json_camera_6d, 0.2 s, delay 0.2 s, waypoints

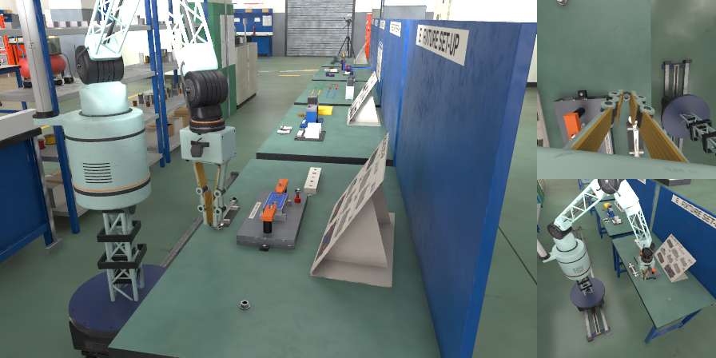R -150 98 1166, 1 94 34, -92 -13 37, 16. Base. Camera 586, 0 -94 -35
{"arm": {"position": [-0.150, 0.098, 1.166], "rotation": [-0.392, 0.319, -0.863, -0.920, -0.126, 0.371], "gripper": 0.016}, "base": [0.000, 0.000, 0.000]}

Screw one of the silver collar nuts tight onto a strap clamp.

{"arm": {"position": [-0.110, 0.025, 1.191], "rotation": [-0.100, 0.345, -0.933, -0.995, -0.030, 0.095], "gripper": 0.009}, "base": [0.000, 0.000, 0.001]}
